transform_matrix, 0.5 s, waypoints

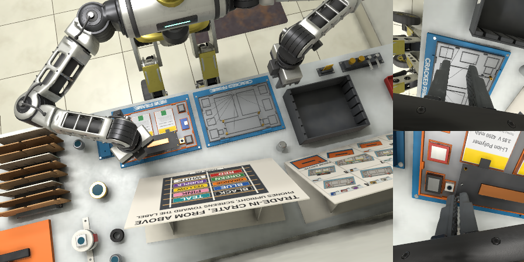R 403 -203 29, 1 1 -100, -43 90 0, 6. L 310 255 111, 0 0 -100, 100 -1 0, 25. Base. Camera 668 -67 989, -29 5 -96, 25 97 -2
right matrix: -0.903 -0.429 0.013 0.403 -0.429 0.903 0.009 -0.203 -0.016 0.002 -1.000 0.029; gripper: 0.006
left matrix: 0.006 1.000 -0.004 0.310 1.000 -0.006 0.001 0.255 0.001 -0.004 -1.000 0.111; gripper: 0.025
base: 0.000 0.000 0.000

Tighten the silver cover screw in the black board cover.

right matrix: -0.677 -0.736 0.009 0.403 -0.736 0.677 0.013 -0.203 -0.016 0.002 -1.000 0.028; gripper: 0.014
left matrix: 0.006 1.000 -0.004 0.310 1.000 -0.006 0.003 0.255 0.003 -0.004 -1.000 0.111
